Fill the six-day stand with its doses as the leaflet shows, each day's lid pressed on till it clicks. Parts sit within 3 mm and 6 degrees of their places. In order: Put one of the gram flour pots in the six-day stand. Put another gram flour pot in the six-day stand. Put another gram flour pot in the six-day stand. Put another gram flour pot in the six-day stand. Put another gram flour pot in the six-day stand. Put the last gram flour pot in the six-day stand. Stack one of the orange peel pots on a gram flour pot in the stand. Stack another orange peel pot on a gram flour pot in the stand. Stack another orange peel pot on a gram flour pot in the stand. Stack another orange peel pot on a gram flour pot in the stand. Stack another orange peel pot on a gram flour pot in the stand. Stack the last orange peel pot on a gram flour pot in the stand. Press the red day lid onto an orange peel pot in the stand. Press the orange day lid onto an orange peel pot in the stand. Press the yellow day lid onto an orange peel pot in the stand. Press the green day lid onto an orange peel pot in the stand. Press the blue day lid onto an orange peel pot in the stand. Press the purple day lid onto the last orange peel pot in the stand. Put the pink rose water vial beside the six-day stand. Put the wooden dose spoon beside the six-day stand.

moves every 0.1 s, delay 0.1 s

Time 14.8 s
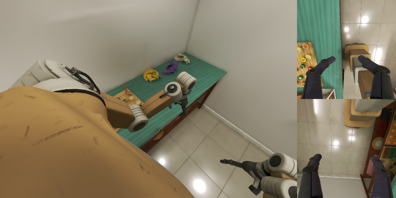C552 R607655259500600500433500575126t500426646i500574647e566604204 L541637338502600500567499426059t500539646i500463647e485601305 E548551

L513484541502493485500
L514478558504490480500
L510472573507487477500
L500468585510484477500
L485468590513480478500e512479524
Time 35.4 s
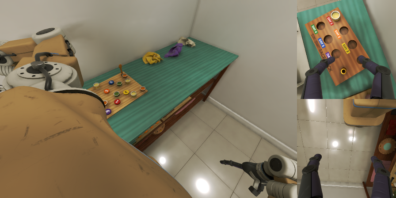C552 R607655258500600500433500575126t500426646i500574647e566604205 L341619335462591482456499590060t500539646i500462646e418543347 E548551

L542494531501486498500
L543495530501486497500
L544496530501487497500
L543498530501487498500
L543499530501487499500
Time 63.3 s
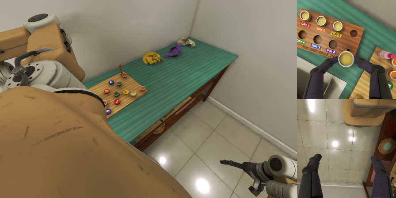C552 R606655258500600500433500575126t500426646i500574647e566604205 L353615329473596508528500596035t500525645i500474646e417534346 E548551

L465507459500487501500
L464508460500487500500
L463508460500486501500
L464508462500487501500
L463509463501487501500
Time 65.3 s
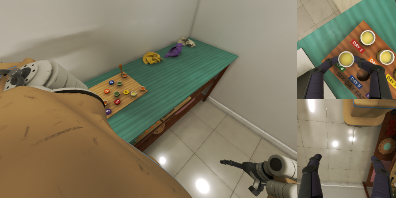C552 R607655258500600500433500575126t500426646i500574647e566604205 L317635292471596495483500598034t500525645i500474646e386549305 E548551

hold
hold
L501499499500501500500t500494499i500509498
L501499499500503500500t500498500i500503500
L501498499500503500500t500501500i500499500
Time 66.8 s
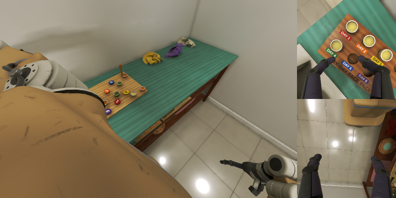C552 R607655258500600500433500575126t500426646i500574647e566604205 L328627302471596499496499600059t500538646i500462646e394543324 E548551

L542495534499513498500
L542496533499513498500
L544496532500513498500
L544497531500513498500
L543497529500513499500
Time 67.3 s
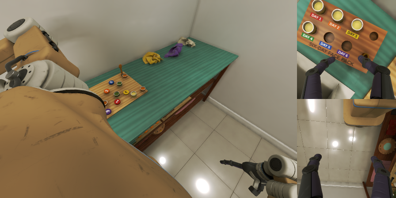C552 R607655258500600500433500575126t500426646i500574647e566604205 L351625320473596506520500598059t500538646i500462646e411535342 E548551

L544498528500513499500
L546499529499514498500
L545499527499513498500
L546499527500513499500e539492513
L546499526500513499500
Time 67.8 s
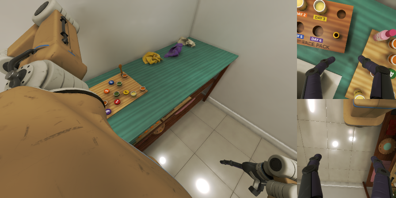C552 R606655258500600500433500575126t500426646i500574647e566604205 L375624336476596511543500590059t500538646i500462646e430527352 E548551

L546500524499513499500
L547500524499513499500
L548500523500514499500
L548500522500513498500
L547501521500513499500
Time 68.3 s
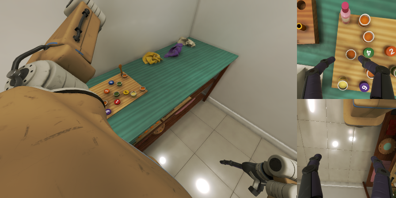C552 R606656258500600500433500575126t500426646i500574647e565604205 L400625350480597516564500577059t500538646i500462646e453523355 E548551

L548501520500513499500
L548501519499513499500
L550502518499513499500
L550502517500513499500e541497486
L551502517500513499500e538498484
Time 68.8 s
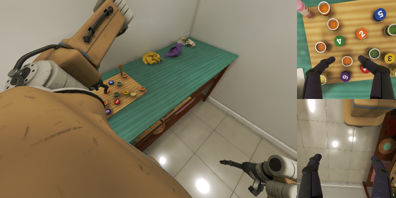C552 R606656258500600500433500575126t500426646i500574647e565604205 L426627361486597519580500559059t500538646i500462646e476522352 E548551

L551502516500513499500e537498482
L551503515499513500500
L550503514500513500500
L551503513500513499500
L550504512500513499500
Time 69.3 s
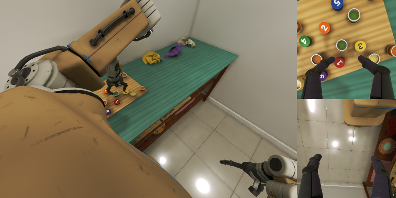C552 R606655258500600500433500575126t500426646i500574647e565604205 L453629370491597521592501538059t500538646i500462646e496521342 E548551

L540507509500510499500e521512485
L530509506500507499500e516516489
L518506503500504500500e511511492
L506500500500502500500
hold
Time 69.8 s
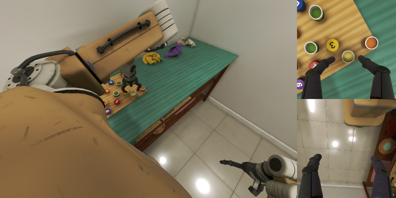C552 R606655258500600500433500575126t500426646i500574647e564604205 L473633375495598521597500523059t500538646i500462646e506526334 E548551

hold
hold
hold
L500506499t500495500i500505500e503511499
L501513499e505523499
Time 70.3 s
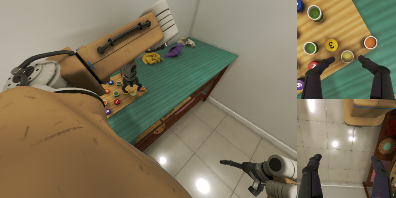C552 R606655258500600500433500575126t500426646i500574647e565604205 L473633375495598521597500522059t500538646i500462646e506526334 E548551

L501515499t500495500
L501513499t500495500i500505500
L500508499t500495500
Lt500495500i500505500
Lt500495500i500504500
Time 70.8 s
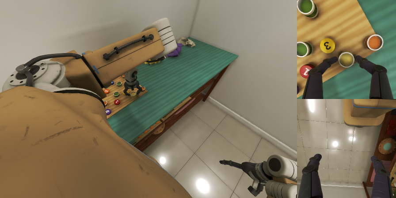C552 R606656258500600500433500575126t500426646i500574647e565604205 L473641375495598521598500522043t500530646i500469646e507535334 E548551

Lt500495500i500505500
Lt500495500i500504500
Lt500498500i500502500
Lt500495498i500508498
Lt500492497i500514496
L499496498t500491497i500515496
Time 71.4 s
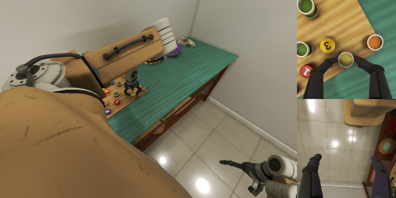C552 R606656258500600500433500575126t500426646i500574647e565604205 L473641375495598521598500522036t500525646i500473646e507535334 E548551

L499482498t500490497i500515496
L496468497500498500500
L480468491500494500500
L463475484500489500500
L452484481500485500500
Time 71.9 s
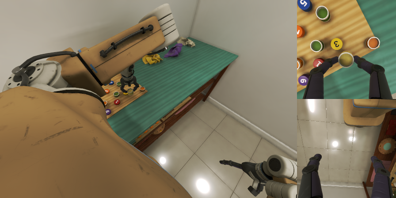C552 R606656258500600500433500575126t500426646i500574647e564604205 L467630373494598521596500528035t500525646i500473646e507528333 E548551

L449490480500484500500e475492520
L447492478499484500500t500492498i500513497
L449493477499484500500t500495499i500508498
L448493477500484500500t500496499i500506499
L449493477500484500500
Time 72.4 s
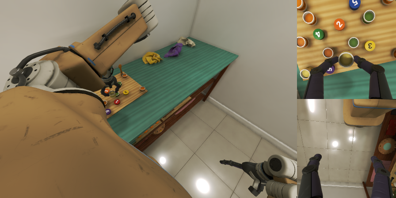C552 R606655258500600500433500575126t500426646i500574647e565604205 L440625362489598518584500555035t500525646i500473646e493523344 E548551

L449493476500484501500
L449494476500484501500
L450495476500484500500
L449495476500484500500e451500510
L448495475500484501500e449501505
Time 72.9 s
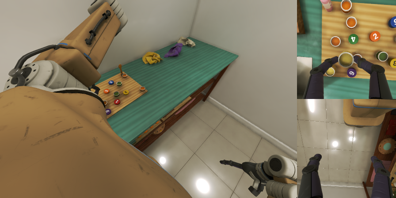C552 R606655258500600500433500575126t500426646i500574647e565604205 L413622350484598514564499577036t500525646i500473647e469523354 E548551

L450495475500484501500
L450496474500484500500
L450496474500484500500
L449497474500484501500
L450498474500484501500
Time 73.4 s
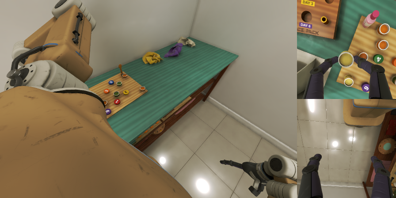C552 R606655258500600500433500575126t500426646i500574647e565604205 L386621337481598508538500592036t500525646i500473647e442525355 E548551

L451499473500484501500
L451500473500484500500
L452500473500484500500i500508498
L450501472501484501500t500495499i500509498
L451502472501484501500t500494498i500510497
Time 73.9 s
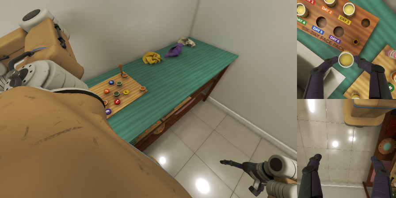C552 R606655258500600500433500575126t500426646i500574647e566604205 L359622323479598502509500600036t500525646i500473647e419531347 E548551

L452502472500484501500t500492498i500512497
L452503472500484501500t500491498i500513497
L454505473501485501500t500490497i500514496
L460508477501487501500i500515496
L470509482501490501500
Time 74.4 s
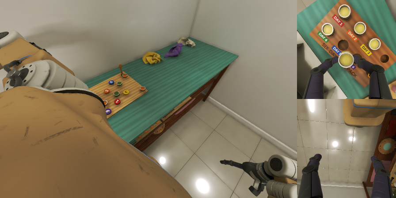C552 R607655258500600500433500575126t500426646i500574647e566604205 L334625309480598495480501598035t500525646i500473646e398540330 E548551

L483506490501495502500
hold
Lt500492498i500513497
Lt500495499i500508498
Lt500496499i500507498
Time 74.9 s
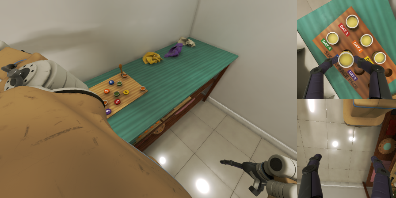C552 R607655258500600500433500575126t500426646i500574647e566604205 L328627306479598494474500596035t500525646i500473646e392544321 E548551

hold
L500499499
hold
L500499499
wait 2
L501508500
L500516500
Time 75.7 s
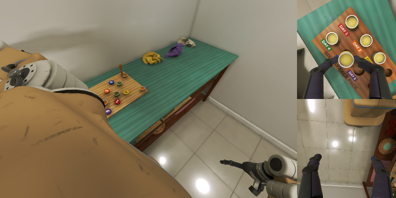C552 R607655258500600500433500575126t500426646i500574647e566604205 L328627306479598494474500597036t500526646i500473646e392544321 E548551

L500516500
L500513499
L501512499
L501511499
L501506499
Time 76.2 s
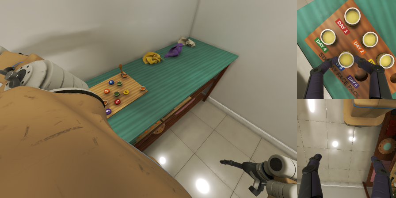C552 R607655258500600500433500575126t500426646i500574647e566604205 L328636306479598494474500597036t500526646i500473646e392547319 E548551

hold
hold
L500500499500498500500t500498500i500503500
L500499499500497499500t500499500i500500501
L500499499500497499500t500502500i500498500
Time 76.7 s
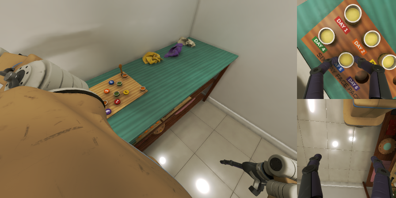C552 R607655258500600500433500575126t500426646i500574647e566604205 L328637307479597494473500596036t500526646i500473646e392548319 E548551

L500498498500497500500t500504500i500496500
L500497498t500512500i500489500
L500493499500498500500t500512500i500489500
L502483501500501500500t500508500i500493500
L506474506500503500500i500498500
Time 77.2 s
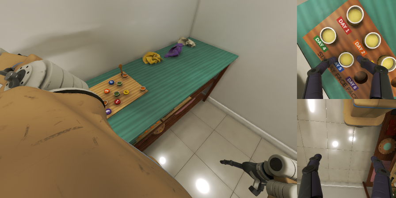C552 R607655258500600500433500575126t500426646i500574647e566604205 L328636306479598493469500595055t500536646i500464647e392547319 E548551

L518475520500498501500
L529483533500490502500
L536488539499486502500
L541491539499484501500
L543493535499484501500
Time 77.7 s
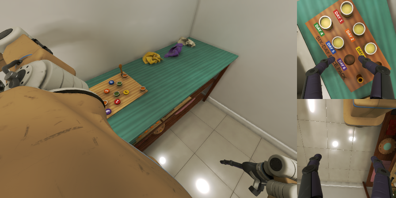C552 R607655258500600500433500575126t500426646i500574647e566604205 L339626319477597491460499591060t500539646i500462647e403538336 E548551

L545495531498483501500
L548496526498482501500
L551497523498482502500
L553499517498482501500
L555500512497482501500
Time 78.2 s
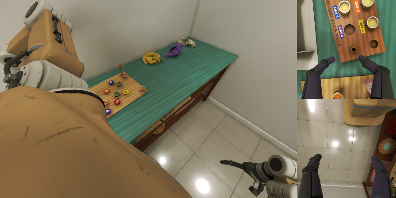C552 R607655258500600500433500575126t500426646i500574647e566604205 L363624335478596482433499574060t500539646i500462647e425527350 E548551

L555502504497482501500
L555504499497482501500e534493507
L553506494498483501500
L552507489498484500500
L551507484498485500500
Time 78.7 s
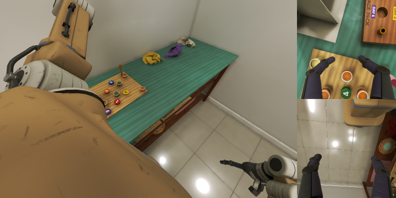C552 R606655258500600500433500575126t500426646i500574647e565604205 L393627337483594472413499549060t500539646i500462647e445521354 E548551

L549507482498486500500
L541510483498488500500
L529511487498491500500
L516508492499495499500
hold
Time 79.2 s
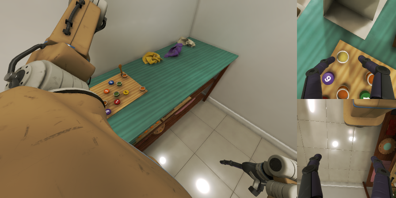C552 R606656258500600500433500575126t500426646i500574647e565604205 L416632329489593465404499527060t500539646i500462647e455520355 E548551

hold
hold
L500505498t500495500i500505500
L500513498
L500515498t500495500i500505500
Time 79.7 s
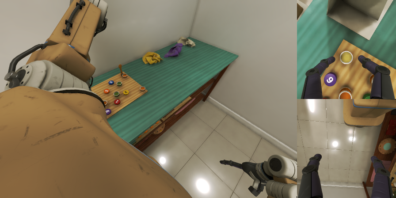C552 R606656258500600500433500575126t500426646i500574647e565604205 L417634328491593465403500526058t500538646i500463647e454521355 E548551

L500513499t500495500i500505500
L500507498t500495500i500505500
Lt500495500i500505500
Lt500495500i500505500
Lt500494500i500505500
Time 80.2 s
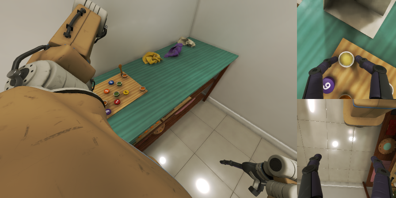C552 R606655258500600500433500575126t500426646i500574647e565604205 L417640327491593465403500525042t500530646i500470647e452526356 E548551

L500499499t500494500i500505500
Lt500498499i500503499
Lt500495498i500508498
Lt500491497i500514496
L500496499t500490497i500515496
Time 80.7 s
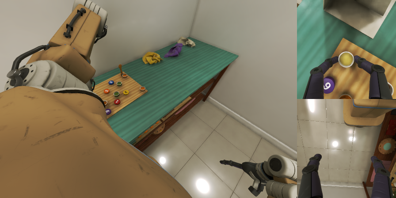C552 R606655258500600500433500575126t500426646i500574647e565604205 L417640328491593465403500526035t500526646i500474647e452526356 E548551

L499484499t500490497i500516495
L496471500500501500500
L484468504500505500500t500490497
L469472510500509500500i500515496
L457480512500512500500
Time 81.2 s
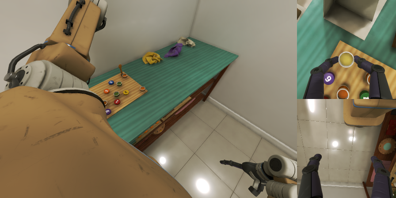C552 R606656258500600500433500575126t500426646i500574647e565604205 L412630329489593466405500530034t500525646i500475646e454519355 E548551

L451486512500514500500
L449489509500515501500
L450490505500515501500
L449491501501516500500
L450493497501516500500
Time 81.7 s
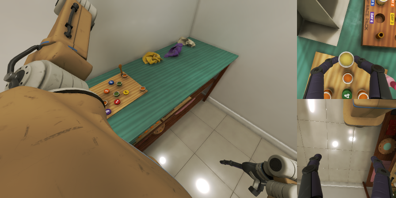C552 R606655258500600500433500575126t500426646i500574647e565604205 L386623335481593469416500554034t500525646i500474646e445521354 E548551

L449495493501516501500
L448497489500516501500
L449500485500516501500
L452502481501515501500
L452503477501515501500
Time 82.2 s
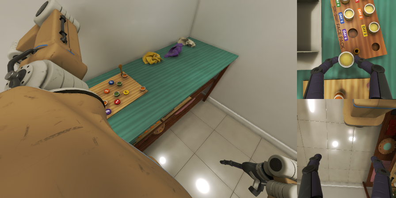C552 R606655258500600500433500575126t500426646i500574647e565604205 L359623331473593476435501576034t500525646i500474646e428528351 E548551

L456504476501514500500
L464508478501512500500
L474511483501509501500
L487508491
hold
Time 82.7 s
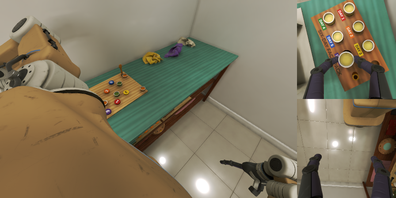C552 R607655258500600500433500575126t500426646i500574647e566604205 L340627321469593483453500588034t500525646i500474646e411536342 E548551

hold
hold
L500507499
L500516499
L500516499
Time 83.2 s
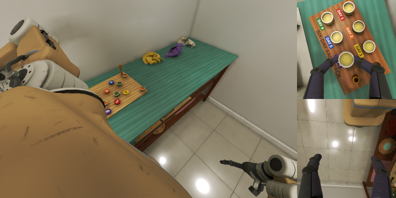C552 R607655258500600500433500575126t500426646i500574647e566604205 L340630321468593483453500588034t500525646i500474646e410536341 E548551

L500513500
L500512499
L500510499
L500506499
hold
